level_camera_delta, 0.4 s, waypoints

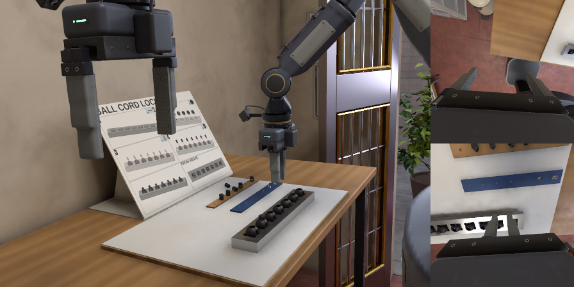R 137 288 974, 0 100 0, 53 0 85, 19. L -87 72 418, 0 100 0, 45 0 89, 110. Camera 369, -1 20 98, 100 5 0

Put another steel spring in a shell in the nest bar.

R493509597500500500500 L500499499500500500500
